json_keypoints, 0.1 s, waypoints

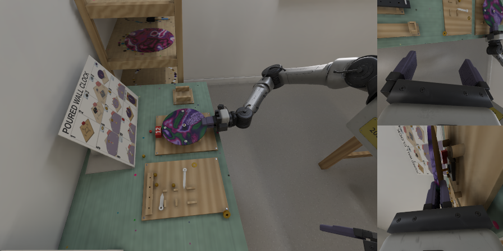R 560 -327 54, 99 -9 -10, -10 1 -99, 6. L 467 191 274, 43 -39 -81, -35 -90 25, 94. Base. Camera 719 145 659, -11 -61 -79, -98 18 1
{"right": {"points": [440.7, -316.1, 65.8, 560.9, -326.7, 66.6, 558.3, -326.4, 40.8]}, "left": {"points": [414.5, 238.3, 371.3, 446.5, 139.5, 288.4, 486.6, 242.3, 259.8]}, "base": [0.0, 0.0, 0.000]}

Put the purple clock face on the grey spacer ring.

{"right": {"points": [440.6, -316.5, 55.4, 560.6, -326.7, 53.8, 558.6, -326.5, 33.5]}, "base": [-0.1, 0.1, 0.000]}
